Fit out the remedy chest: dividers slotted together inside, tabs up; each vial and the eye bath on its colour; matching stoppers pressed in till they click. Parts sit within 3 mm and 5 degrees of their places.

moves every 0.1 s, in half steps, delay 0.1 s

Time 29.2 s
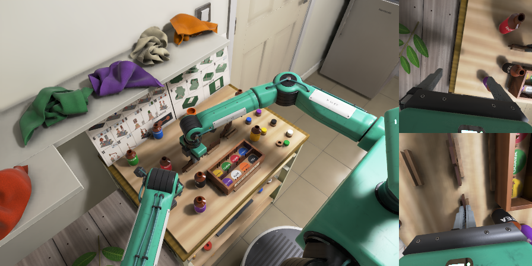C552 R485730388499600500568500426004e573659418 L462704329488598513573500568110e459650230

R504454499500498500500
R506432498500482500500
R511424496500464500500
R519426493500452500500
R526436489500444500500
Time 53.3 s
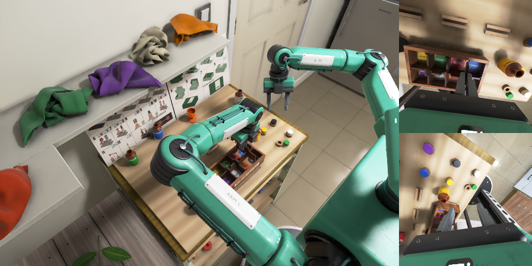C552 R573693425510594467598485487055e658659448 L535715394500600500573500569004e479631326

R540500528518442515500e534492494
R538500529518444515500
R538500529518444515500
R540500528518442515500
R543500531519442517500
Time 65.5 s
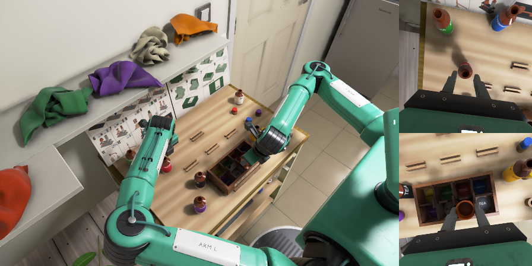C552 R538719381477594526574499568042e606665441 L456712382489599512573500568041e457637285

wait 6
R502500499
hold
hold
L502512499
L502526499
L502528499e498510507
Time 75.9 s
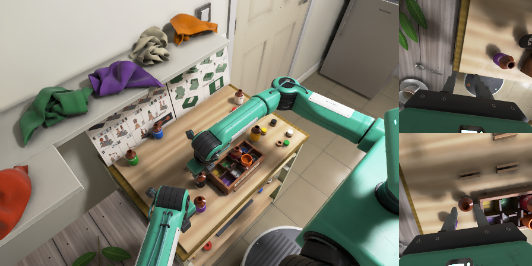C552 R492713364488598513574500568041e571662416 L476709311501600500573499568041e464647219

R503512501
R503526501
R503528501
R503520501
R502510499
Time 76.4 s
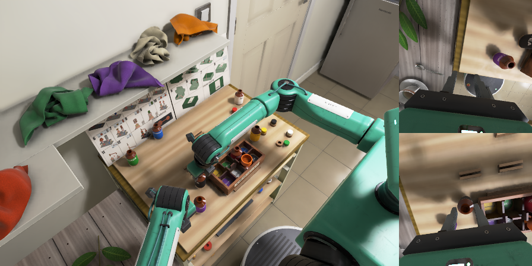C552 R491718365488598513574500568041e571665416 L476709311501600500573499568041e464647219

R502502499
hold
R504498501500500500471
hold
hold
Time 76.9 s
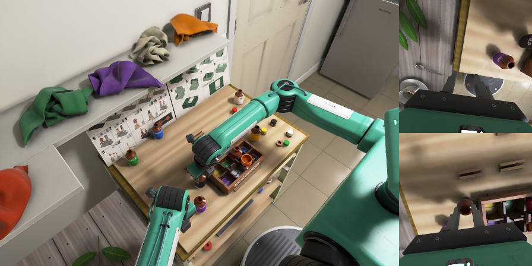C552 R492718365488598513574500568022e571665416 L476709311501600500573499568041e464647219

R502498499
R502494499
R502476499
R503452501
R510424503
R517404505
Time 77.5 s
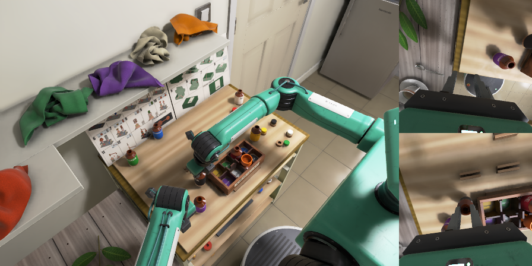C552 R492712365488598513574499568022e571663416 L475709311501600500573499568041e464647219

R533400514
R552412521
R576438532
R591464539 L504496501
R599482545e576480557
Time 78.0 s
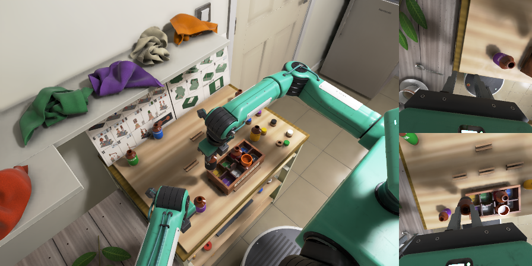C552 R504691370488598513574500568022e578651423 L476709311501600500573499568041e464647219

R601492544e587472558
R603494543e589478553
R603494543
R603492543
R601496544
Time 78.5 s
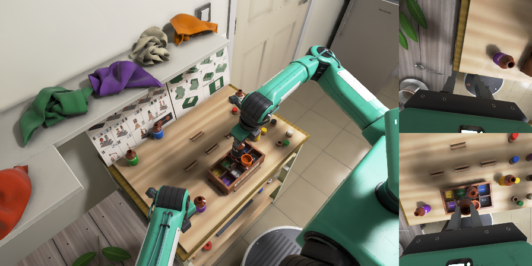C552 R531689382488598514574500568022e601646437 L476708311501600500573499568041e464647219

R588520538
R570544530
R542554517
R517546506
R504528501
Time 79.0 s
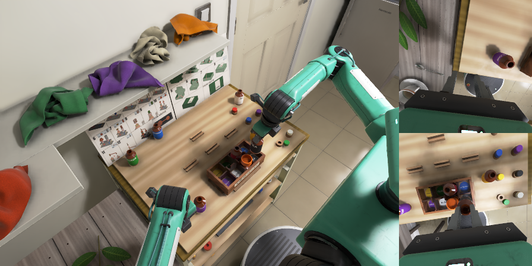C552 R548697390488598513574500568022e621652445 L476708311501600500573499568041e464647219

hold
hold
hold
hold
R502510499
R502524499502500499500
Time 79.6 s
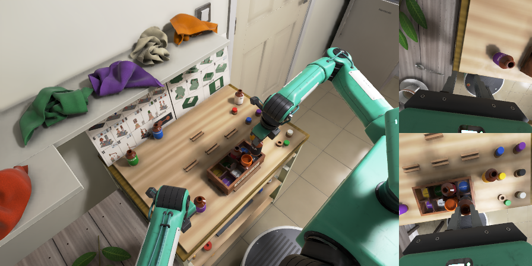C552 R548700390488598513574499568022e622654446 L476708311501600500573499568041e464647219

R504536499
R504540499
R504544499
R504542499
R502532499
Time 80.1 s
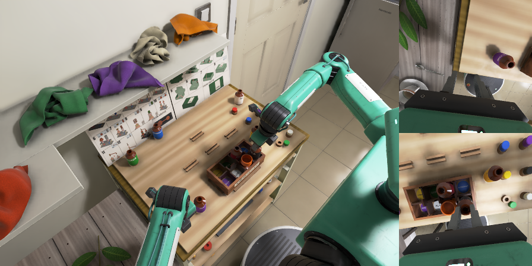C552 R548709390489598514574499568022e621660446 L476708311501600500573499568041e464647219

R503518501
hold
R504500499
hold
hold
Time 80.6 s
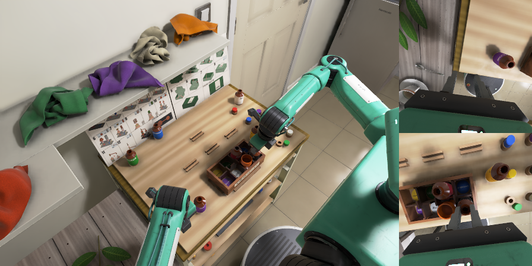C552 R548714390488598514574499568022e621663446 L476708311501600500573499568041e464647219

hold
R504500499500500500519
hold
hold
hold
R503488501 L509498514
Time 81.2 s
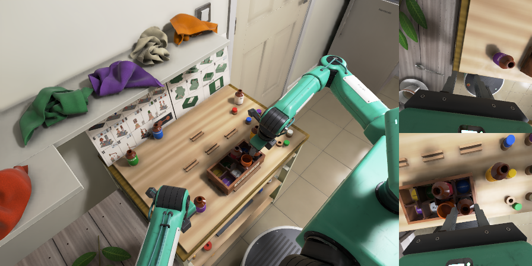C552 R548714389489598515574499568041e621663446 L476708311501600500573499568041e464647219

R503470501 L524500538
R504454518497500499500 L537500561e474454582
R509448543494500496500 L545500577
R516464569491500493500 L550500584
R521492586488500491500 L552506583
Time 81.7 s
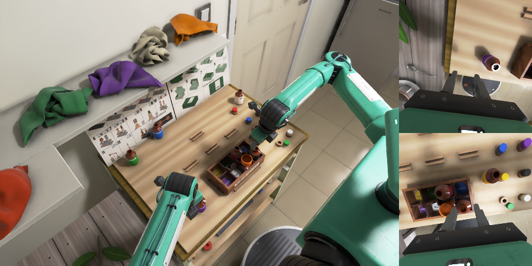C552 R548706394490599513574499568041e625659447 L482709323501600500573499569041e459639234

R523516594488500490500 L543510572e489472600
R522526594488500490500 L530514549
R518530579490500491500 L518512525
R512530551494500496500e530510502 L507506508
R508522527
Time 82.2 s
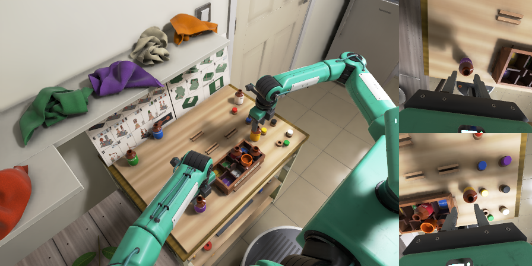C552 R553710417499600502573500568041e641662448 L491712339501600500573500569041e457633256

hold
L501500497
hold
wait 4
R499498498 L501498497
hold
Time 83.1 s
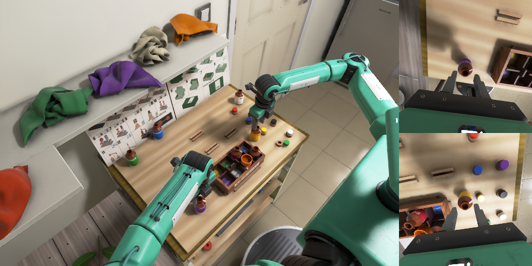C552 R554713421499600501573500568041e643662449 L491712339501600500573499569041e456633256

L501500497
hold
hold
L501512497
L501526497
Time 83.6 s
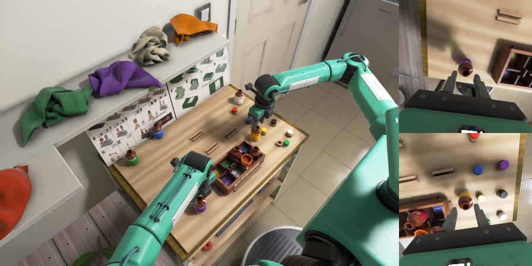C552 R554712421499600501573500568041e643662449 L491712339501600500573499569041e456633256

L502528499
L502522499
hold
L502502499
hold
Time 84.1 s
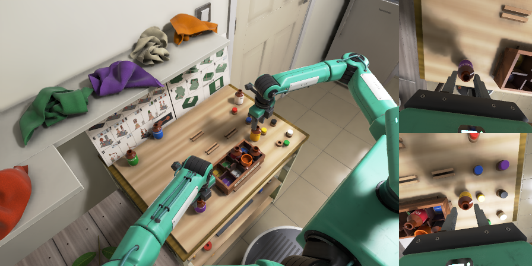C552 R554713421499600501573500568041e643662449 L491718339501600500573499569041e455636258

L502498499500500500471
hold
hold
hold
L502486499
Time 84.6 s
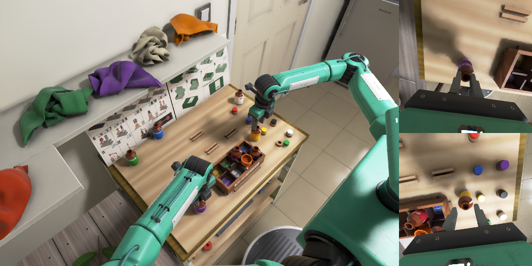C552 R554713421499600501573500568041e643662449 L491718339501600500573499569021e455636258

L505464502
L521444516
L543432536
L562434554e517450577
L576444564e523448594
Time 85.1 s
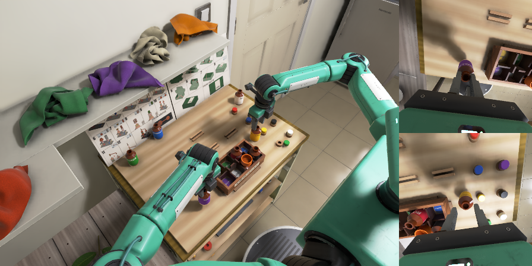C552 R554712420499600501573500568041e643663449 L499705346501600500573499568021e458628266

L580454569e526456601
L582462568e529464602
L569478556
R501500497 L550502537
L526512520
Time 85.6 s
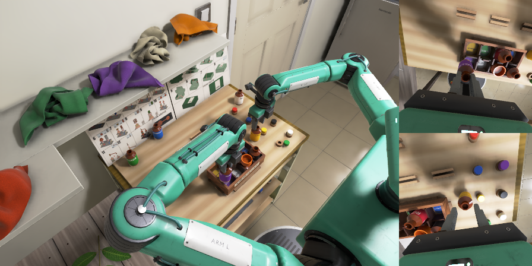C552 R554713421499600501573500568041e643663449 L516697361500600500573500569021e464619286

L511508507
hold
hold
L499498498
hold
hold
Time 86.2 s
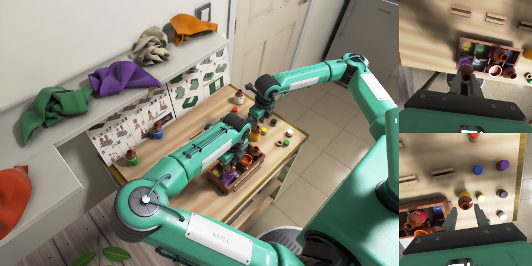C552 R554713421499600501573500568041e643663449 L519699363501600500573499568021e465620291

hold
L501510497
L501524497
L501536496
L501540496
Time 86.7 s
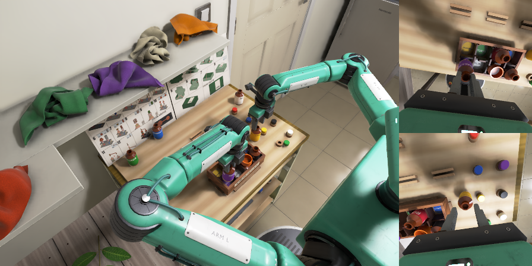C552 R554713421499600501573500568041e643663449 L518703363501600500573499568021e464621292

L503544497e497518516
L502542499e500516517
L501532497
L501516497
L501504497
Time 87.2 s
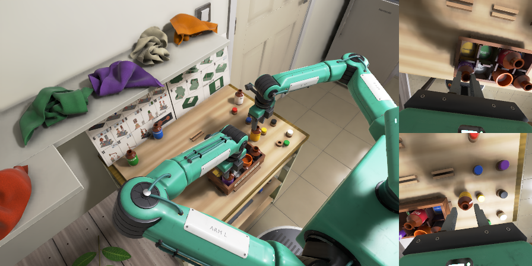C552 R554713421499600501573500568041e643663449 L518713363501600500573500569021e464626295

hold
hold
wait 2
R501512497
R501526497499500498500
R502528499
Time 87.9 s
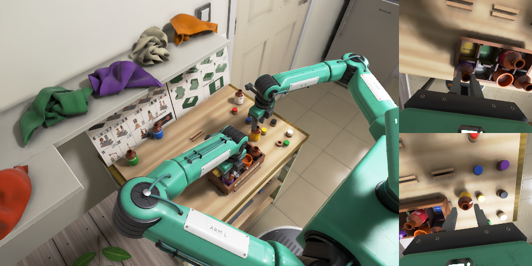C552 R554714421499600501573500568041e643663449 L519714363501600500573499569021e464626295

R500520500
R501510497
hold
hold
R500500500500502500471 L501502497500500500520
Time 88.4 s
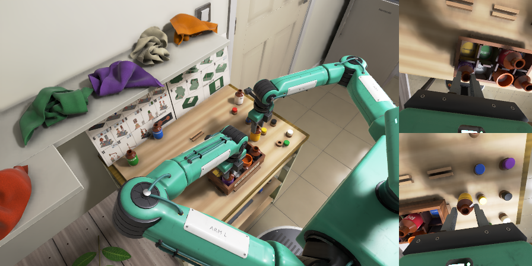C552 R554718421500600500573500568041e643666448 L519714363501600500573500569021e464626295

hold
hold
R501496497
L500494500
L500476500
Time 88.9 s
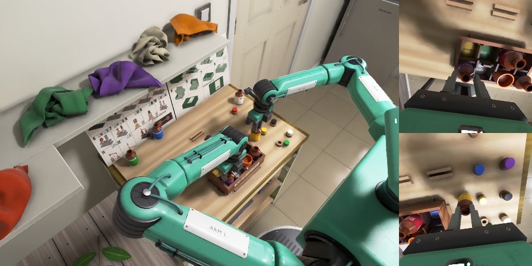C552 R554719421500600500574500567022e643666448 L519714362501600500573500569041e464626295

R501494497 L493460505
R501476497 L468458524503500503500
R499452498 L441466549507500508500e500492494
R495424493 L421482565512500510500e501500502
R489404487 L415494569516500513500e501504508
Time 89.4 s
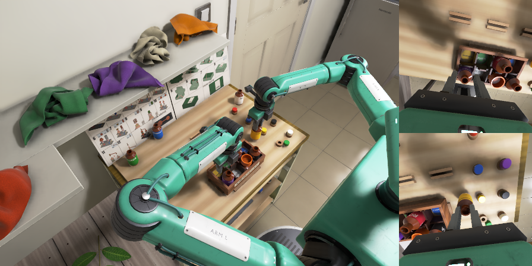C552 R554714421500600500574500567022e643664449 L512706368498600502573500569041e464624293

R475400471 L413498570516500515500e500508513
R460410455 L413498572517500517500e502512516
R445440437 L412500573517500517500e501516519
R433466427 L412502573519500517500e501516521
R427484418 L412500575519500517500e503516525
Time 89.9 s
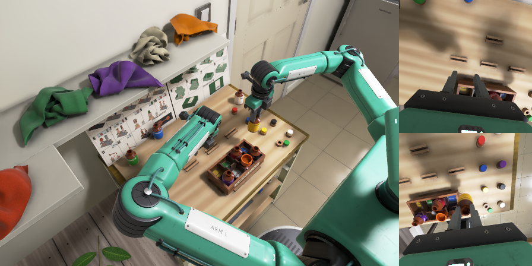C552 R546692412500600500574500567022e630653447 L489705387485598516573500569041e464626296

R427492418 L414500574519500517500e504520528
R427492418 L416500573517500517500e505522530
R427492418 L416498573517500517500e505524532
R427492418 L416498573519500517500e506526534
R428498420 L416500573519500517500e507530538
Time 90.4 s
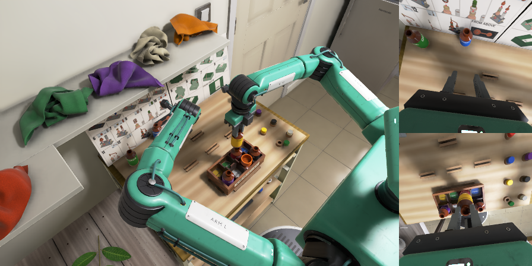C552 R526689390501600500574499567022e604649439 L465706407472591530572500569041e465630303

R434518424 L418506573516500515500e509538543
R444540435 L423512569514502514500e512540545
R466548459 L445522552510502509500
R488544483 L471528532
R501526496 L490518514
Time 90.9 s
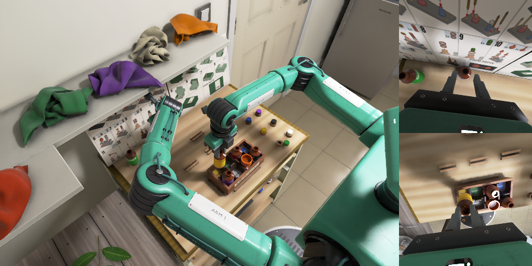C552 R510696373501600501574499567022e584651427 L444709424462583541573500569041e467638312

R504508499
hold
hold
L502500499
hold
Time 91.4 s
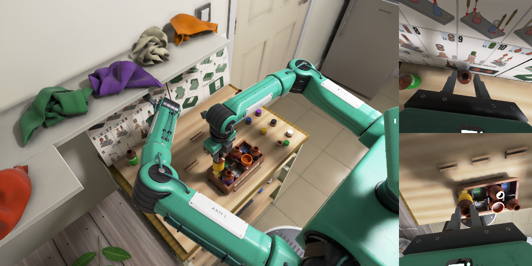C552 R509700372500600500574500567022e584653427 L442711426461582541573500569041e467641314

hold
hold
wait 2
R504498501
hold
hold
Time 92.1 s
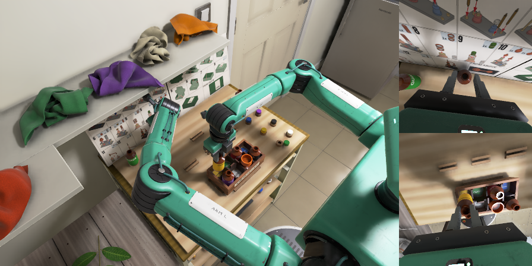C552 R510700373500600500574500567022e584653428 L442712426461582541573500569041e467641314

hold
R502510499
R502524499
R502536499
R504540499
R504542499
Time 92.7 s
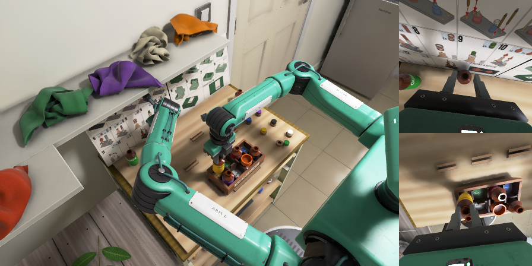C552 R510705373500600500574499567022e584656428 L442712426461582541573500569041e467641314

R502542499
R502532499
R502518499
hold
hold
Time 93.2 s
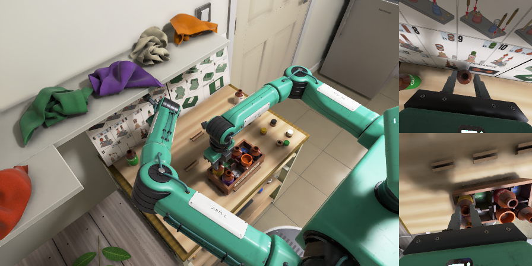C552 R510714373500600500574500567022e584661428 L442712426461582541573500569041e467641314

hold
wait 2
L502512499
L502524499
L502528499
L502518499503500501500
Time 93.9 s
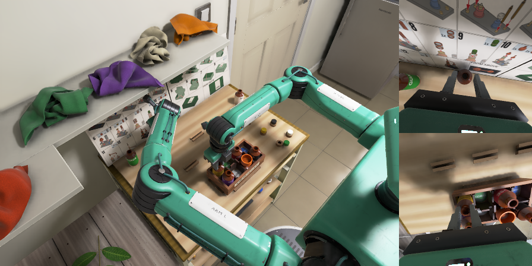C552 R510714372500600500574500567022e584661428 L442715426461582541573500569041e467643314

L504508499
L504502499500500500500
hold
R502500499500500500520 L502498499500500500471
hold
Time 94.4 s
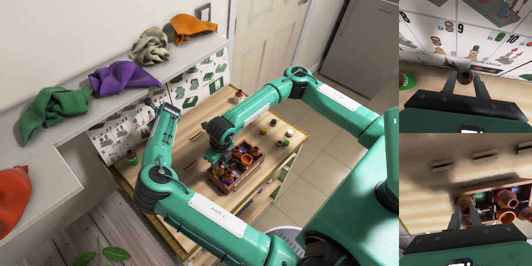C552 R510714372500600500574499567022e584661428 L442718426461582542573499569041e467644315

hold
hold
hold
hold
hold
hold
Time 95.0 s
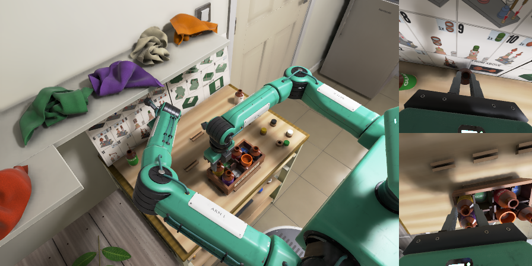C552 R510715372500600500574499567042e584661428 L442717426461582542573499569021e467644314

R502494499
R504476501
R505456507
R513450536501500502500
R521454569503500503500
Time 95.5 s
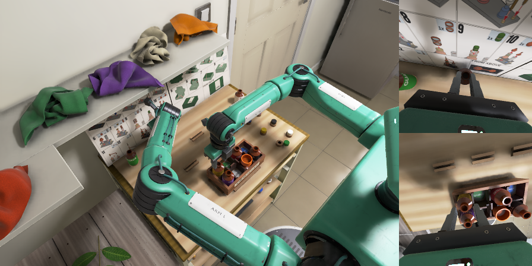C552 R511707375500600501574500567042e586657429 L442717426461582542573499569021e467644315

R530474595504500505500
R534492605506500504500 L504496499
R535502608506500504500 L509478497
R535504608506500506500 L519456495e504476499
R537504608506500506500 L550442486e506456494
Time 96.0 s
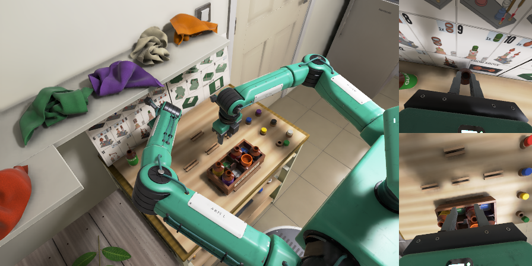C552 R518705403495600505574500567042e605656440 L444714426461582542573499569021e467641313

R536504606508500505500 L583444476e507452489
R535504607508500505500 L600452470e507456489
R533504607506500506500 L604460469e511458494
R533504609506500506500 L604464469e515458499
R535506608506500506500 L605466468
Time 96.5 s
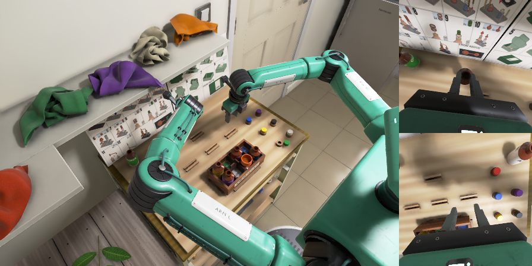C552 R527707432490599511574500568042e624657446 L469702419461582542573499569021e469628310

R535504607506500506500 L606464470
R532504605508500505500 L608464469e521466511
R532504605508500505500 L608464469e527462516
R535506607506500506500 L605464468e530464517
R534508605506500506500 L605464468e532466518
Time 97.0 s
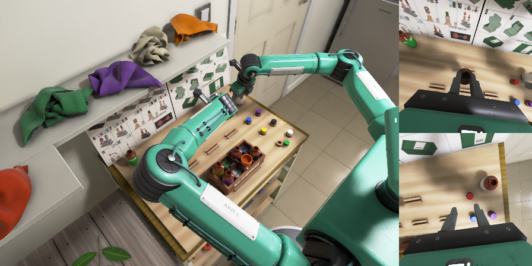C552 R535708458485598516574500568042e635659448 L494694412461582542573499569021e474620311

R532508599506500504500 L605464468e535466521
R524514577505500502500 L605464468e539466524
R516518550 L604466469e542468527
R506512523 L605472468e545472530
R502502506 L602486469e547478536
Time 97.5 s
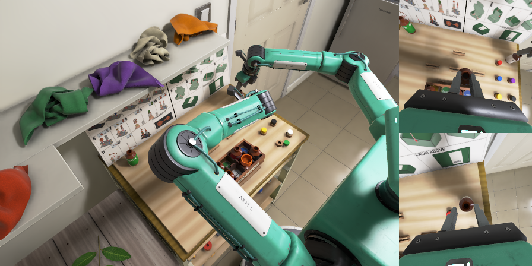C552 R542712480483597519573500568042e643661449 L525685404461582542573500569021e486608318

L584526474e540498545
L563562479e531520550
L533572486e518532543
L514558493e507530530
L502530495
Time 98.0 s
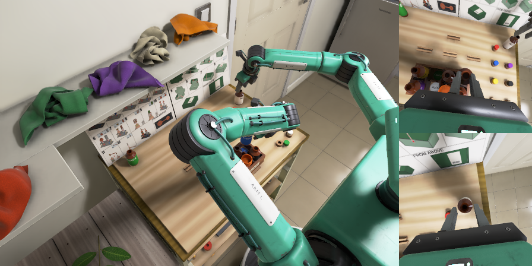C552 R542713480483597519574500568042e643661449 L539696400461582542573500569021e493610327

hold
hold
hold
hold
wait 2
R499496496
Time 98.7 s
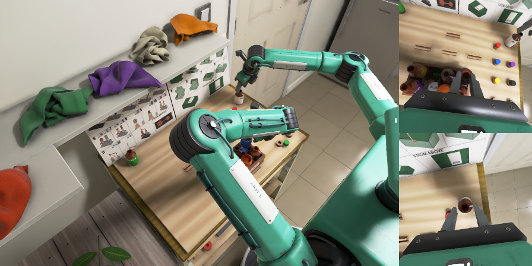C552 R542712479483597519574500568042e643661449 L539699400461582542573500569021e493612329

R496496495 L499498496
hold
hold
hold
L499508496
L499522496
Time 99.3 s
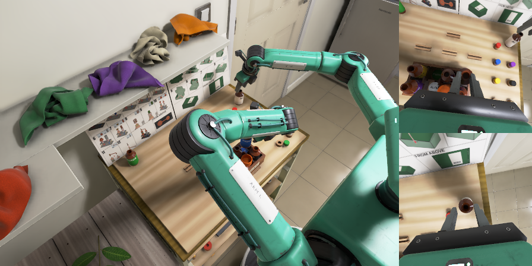C552 R541712479483597519574500568042e642661449 L539699399461582542573500569021e493612329

L499534496
L499538496
L501542496
L501542497e503526520
L501532497e504518516
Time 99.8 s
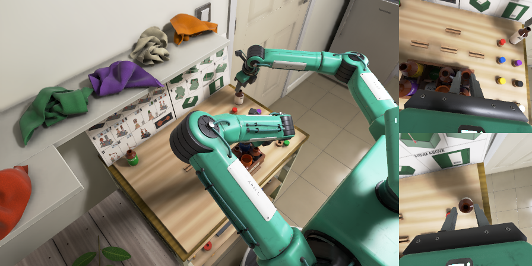C552 R541712479483597519574500568042e642661449 L538708399461582542573500569021e493617332

L501518497e501512508
hold
hold
hold
hold
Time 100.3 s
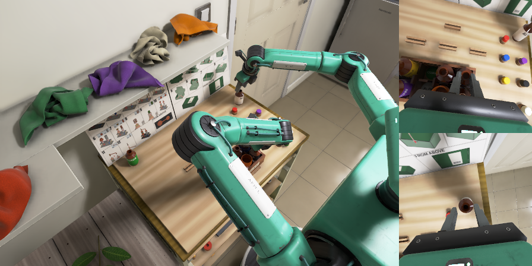C552 R541712479483597520574500568042e642661449 L538713399461582542573500569021e494620334

hold
R501512497
R501526497
R501528497
R501520496
hold
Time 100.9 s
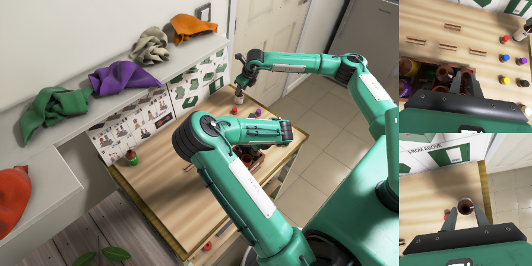C552 R541717479483597519574500568042e642663449 L538713399461582542573500569021e494620334

R499500498
hold
R499498498500500500471 L501500496500500500520
hold
L499500498
